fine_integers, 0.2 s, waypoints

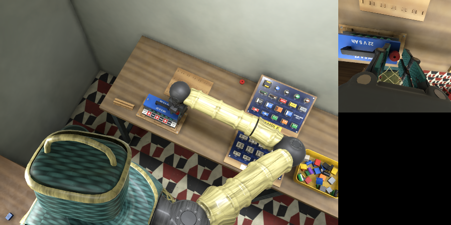R 559 -47 923, 1 0 -100, -25 -97 0, 33. Base. Camera 64 -168 2269, 33 11 -94, 34 -94 1
55863,-4709,92286,31155,-3975,109,3298,0,0,0

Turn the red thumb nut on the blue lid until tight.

55860,-4694,92261,31265,3124,77,3300,-5,0,-3
